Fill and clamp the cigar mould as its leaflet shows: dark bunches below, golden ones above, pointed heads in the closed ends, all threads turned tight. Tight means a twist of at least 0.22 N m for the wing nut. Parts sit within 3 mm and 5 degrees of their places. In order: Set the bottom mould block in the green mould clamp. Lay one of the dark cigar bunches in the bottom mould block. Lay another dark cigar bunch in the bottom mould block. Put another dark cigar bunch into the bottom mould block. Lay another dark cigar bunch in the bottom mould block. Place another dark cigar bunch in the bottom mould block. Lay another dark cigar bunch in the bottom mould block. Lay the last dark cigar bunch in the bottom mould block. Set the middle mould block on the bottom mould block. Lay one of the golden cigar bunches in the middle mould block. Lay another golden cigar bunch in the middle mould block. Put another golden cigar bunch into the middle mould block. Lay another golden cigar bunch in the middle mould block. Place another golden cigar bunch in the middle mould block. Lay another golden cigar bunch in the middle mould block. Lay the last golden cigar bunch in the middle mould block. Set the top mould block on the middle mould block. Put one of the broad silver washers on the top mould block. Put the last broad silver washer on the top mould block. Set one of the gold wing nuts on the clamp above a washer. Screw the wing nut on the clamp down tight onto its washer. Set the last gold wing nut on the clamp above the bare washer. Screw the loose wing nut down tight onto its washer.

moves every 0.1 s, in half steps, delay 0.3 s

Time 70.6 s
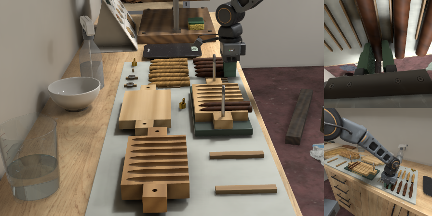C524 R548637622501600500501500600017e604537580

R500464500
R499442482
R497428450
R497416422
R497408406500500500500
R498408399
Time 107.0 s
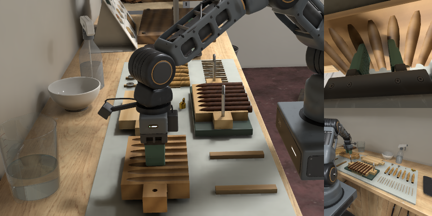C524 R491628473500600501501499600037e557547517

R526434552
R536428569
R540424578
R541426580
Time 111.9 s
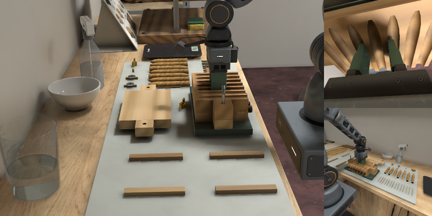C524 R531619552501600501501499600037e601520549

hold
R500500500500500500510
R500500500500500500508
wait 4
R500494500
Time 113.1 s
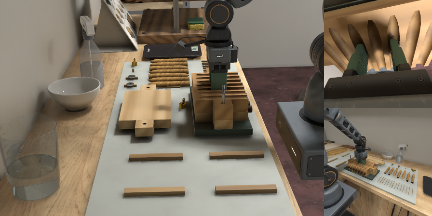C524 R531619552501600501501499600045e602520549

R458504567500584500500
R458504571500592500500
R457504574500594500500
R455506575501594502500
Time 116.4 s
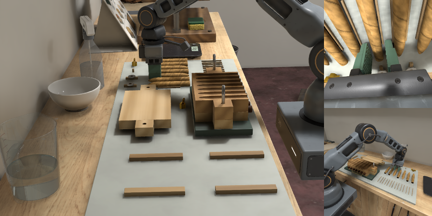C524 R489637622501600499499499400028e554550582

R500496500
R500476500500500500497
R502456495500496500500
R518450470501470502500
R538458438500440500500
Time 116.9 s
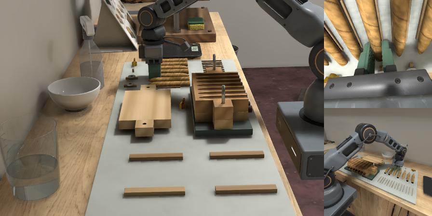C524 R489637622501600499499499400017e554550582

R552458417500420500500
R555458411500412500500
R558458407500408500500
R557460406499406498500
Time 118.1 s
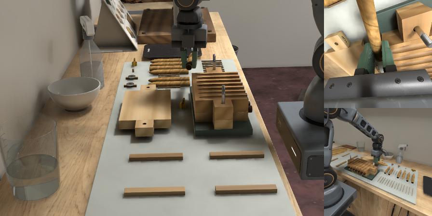C524 R516614578500600501600500494017e587523555

R557498405499408498500
R558498407499408498500
R558498407499408498500
R555498409497410499500
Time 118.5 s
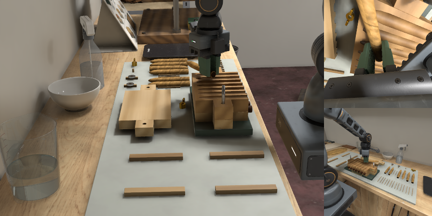C524 R528613559500600501582499557017e601520550

R548500422497422499500
R539502435500436500500
R523514461500462500500
R508528485
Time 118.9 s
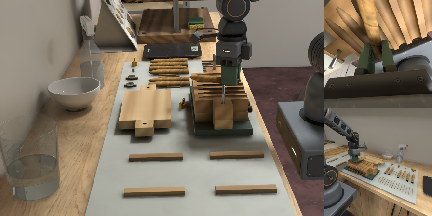C524 R540613540500600501531499595017e613521550

R499528498
R500520500
hold
R500502500
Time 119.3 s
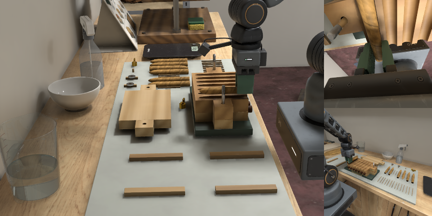C524 R545615531500600501501499600017e615521552

hold
hold
R500502500500500500504
hold
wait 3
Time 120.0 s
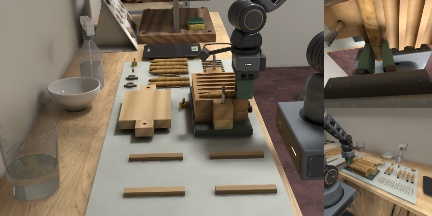C524 R545618531500600501501499600017e613521551

hold
R499490498
R499470498
R489466519500516500500
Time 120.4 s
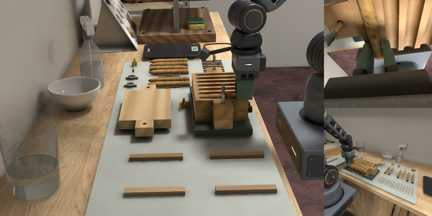C524 R545618531500600501501499600021e613521551

R471482558500546500500
R453498589500572500507
R445506607500586500500
R442506615500594500500
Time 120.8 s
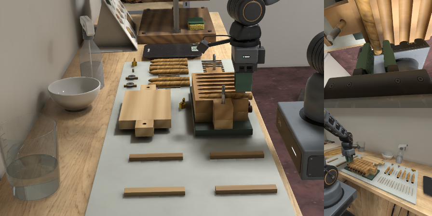C524 R544613534500600501509499600021e616521552

R439506619500596500500
R441506618502594499500
R441504618503596501500
R439504619503596501500
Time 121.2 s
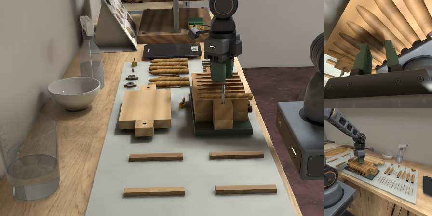C524 R532614556501600499565500576028e607520549

R440504616503594501500
R440506616502594499500
R439510619501596502500
R441516618501596502500
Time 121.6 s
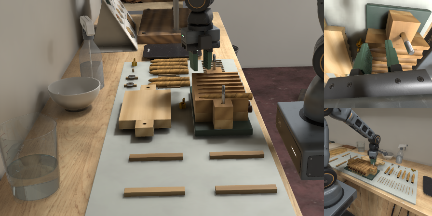C524 R520615580501600499598499518028e592522554

R441522618503596501500
R440528616502594499500
R439532617500594500500
R441532613501592502500
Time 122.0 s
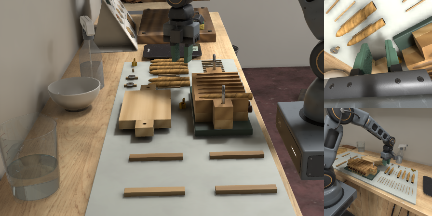C524 R508617604501600499588499452028e576528565

R443532608503590501500
R450528595503580501500
R460524579503564501500
R473520552501544502500
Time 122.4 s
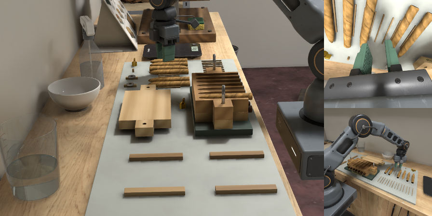C524 R496624628501600499539499408028e562541580

R485520523501520502500
R494516505
hold
hold
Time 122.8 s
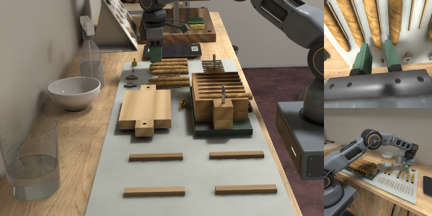C524 R489628642501600499499499400028e554557590

hold
R502516499
R501532497
R501538497499500498500
R499528498499500498487
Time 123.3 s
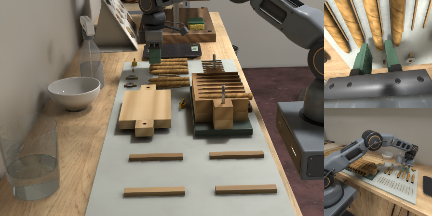C524 R489630642500600500499500400028e553558591

R500516500
hold
hold
R500496500
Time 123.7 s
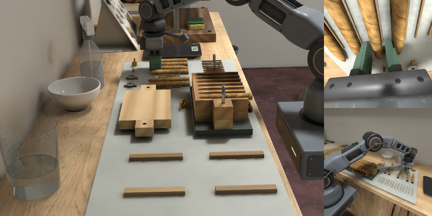C524 R489636641501600499499499400028e552560592

R500476500
R504456494500496500497
R519450463500470500500
R537458432500440500500
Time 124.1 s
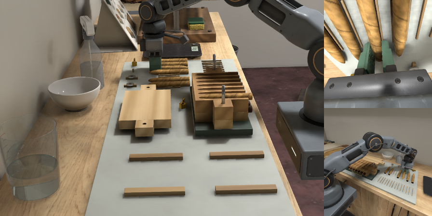C524 R489637641501600499499499400017e552561592

R549460407500420500500
R556458399500412500500
R558458394500408500500
R558458394499408498500
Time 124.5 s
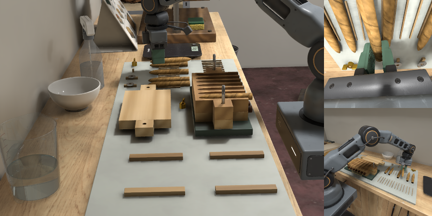C524 R492628635501600500520500402017e557550586

R556462395499408498500
R557468397499408498500
R559476396499408498500
R558484394499406498500
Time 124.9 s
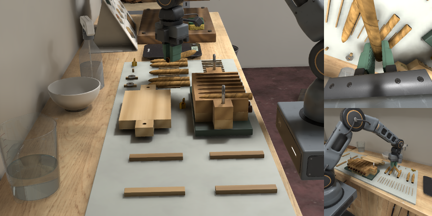C524 R504619613500600501575500434017e570533572

R558492394497408499500
R556498395497408499500
R558498394499406498500
R557498392499408498500
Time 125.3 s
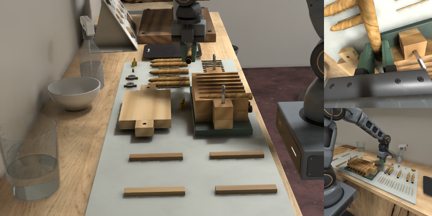C524 R516614592500600501600500494017e585524559

R557498392499408498500
R558500394499408498500
R556498395499406498500
R555498397499410498500
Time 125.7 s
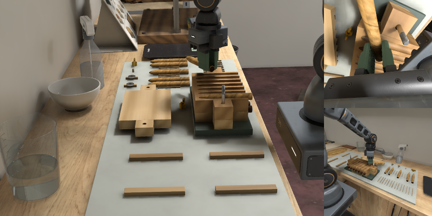C524 R528613570500600501583499556017e600521551

R548498410497422499500
R540502428497436499500
R523514457499462498500
R507528483499486498500
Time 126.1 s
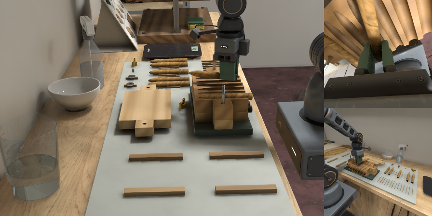C524 R540613548500600501531499595017e614521549

R501528497
R498518501
R500508500
hold
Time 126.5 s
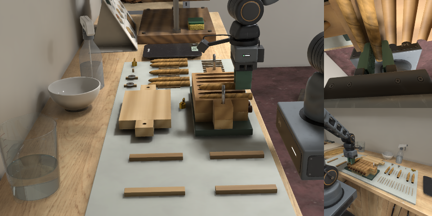C524 R545615538501600501501499600017e617521551

hold
R500502500500500500504
hold
hold
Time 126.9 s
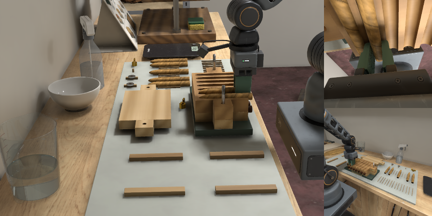C524 R545618538501600501502499600017e615521551

hold
R500498500
R500480500
R496460505
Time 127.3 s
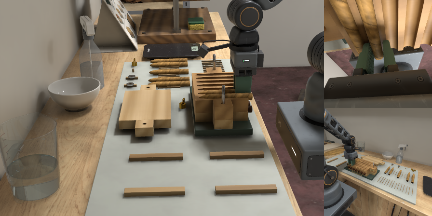C524 R545618539501600500502499600021e615521551

R482456534
R463464568500500500507
R449472594
R444476605
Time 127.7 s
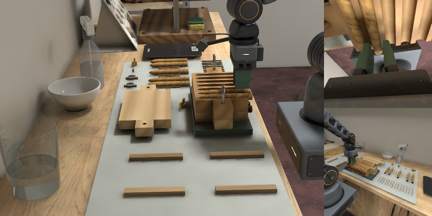C524 R545613539500600501501499600021e617521551

R441482613
R439490614
R439502614
R441516613
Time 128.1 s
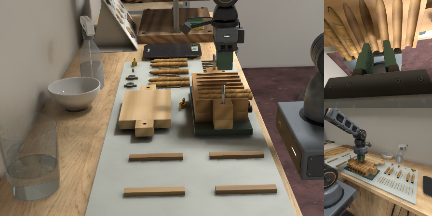C524 R534607559501600500502500600027e612520549

R444538610501498502500
R446554602
R452568590
R459574577
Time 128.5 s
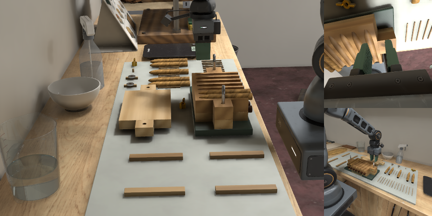C524 R522608582501600499501501600028e596521553

R468568561
R477556543
R488540524
R494526510
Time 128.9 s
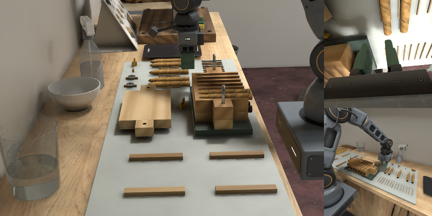C524 R513622599501600499501501600028e579527564

R498512501
hold
hold
hold
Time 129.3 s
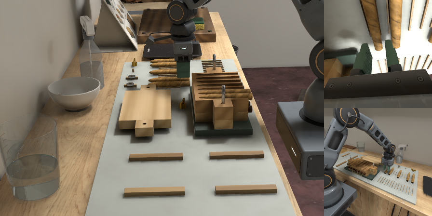C524 R511629604500600499501501600028e572531569

R500518500
R500532500
R499536498
R499528498500502500487
hold
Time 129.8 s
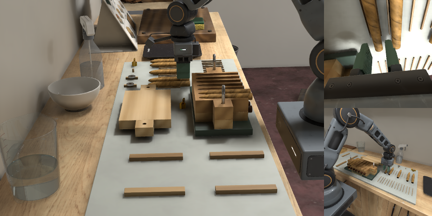C524 R511631604500600500501500600028e571531569

R500506500
hold
hold
hold
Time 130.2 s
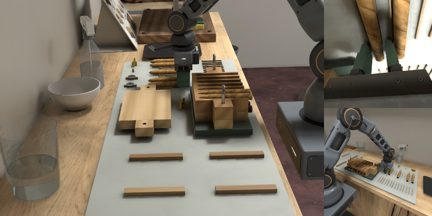C524 R511637603500600500502500600028e569533571

R500496500
R500476500500500500497
R503454496
R515434477
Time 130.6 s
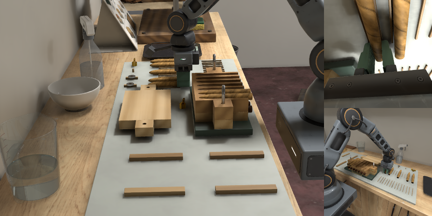C524 R511637603500600500501500600017e569533571

R528426454
R536418439
R541412432
R543412426
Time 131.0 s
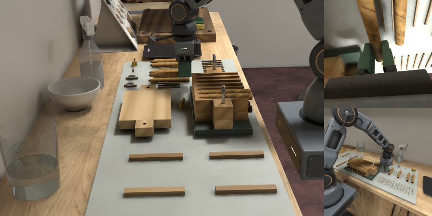C524 R512626600500600500502500600017e573530568

R548416422
R552434413
R555458406
R559492400499500498500
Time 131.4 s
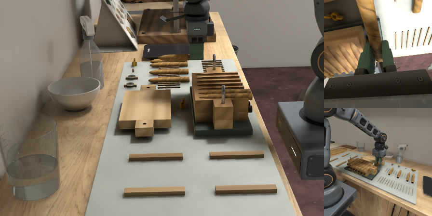C524 R521608586500600500502500600017e589522557

R559522400
R560542402
R555546406
R550544418
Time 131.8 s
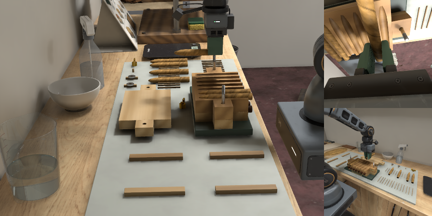C524 R532602567500600501502499600017e608520549

R539538435
R523538461
R508536485
R501530497
